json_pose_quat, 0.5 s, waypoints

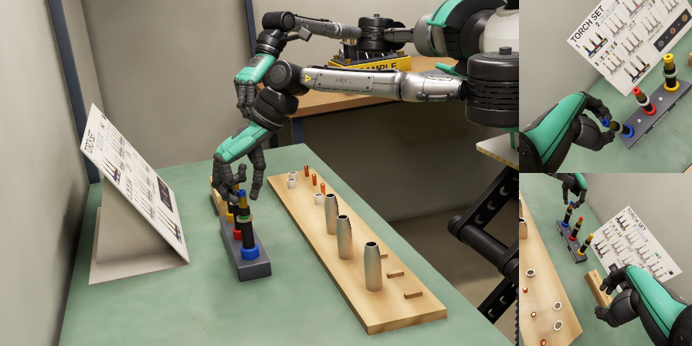R 530 -288 183, 0 0 -100, 85 52 0, 29, tips 15 25 124, 23 69 126, 6 69 125, -10 40 66, -21 39 59. L 645 94 137, -1 1 -100, -97 23 1, 18, tips 15 -31 124, 23 -63 125, 7 -63 126, -10 -41 63, -21 -39 58. Base. Camera 774 1107 519, -15 -93 -32, -97 20 -12
{"right": {"position": [0.530, -0.288, 0.183], "rotation": [0.000, -0.490, -0.872, -0.002], "gripper": 0.029, "thumb": [0.015, 0.025, 0.124], "index": [0.023, 0.069, 0.126], "middle": [0.006, 0.069, 0.125], "ring": [-0.010, 0.040, 0.066], "little": [-0.021, 0.039, 0.059]}, "left": {"position": [0.645, 0.094, 0.137], "rotation": [0.002, -0.621, 0.784, 0.008], "gripper": 0.018, "thumb": [0.015, -0.031, 0.124], "index": [0.023, -0.063, 0.125], "middle": [0.007, -0.063, 0.126], "ring": [-0.010, -0.041, 0.063], "little": [-0.021, -0.039, 0.058]}, "base": [0.000, 0.000, 0.000]}

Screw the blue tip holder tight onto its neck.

{"right": {"position": [0.530, -0.288, 0.182]}, "left": {"position": [0.647, 0.092, 0.138], "rotation": [0.001, -0.931, 0.364, 0.008], "gripper": 0.016, "thumb": [0.015, -0.033, 0.124], "index": [0.023, -0.060, 0.125], "middle": [0.007, -0.060, 0.126], "ring": [-0.010, -0.041, 0.066], "little": [-0.021, -0.039, 0.059]}}
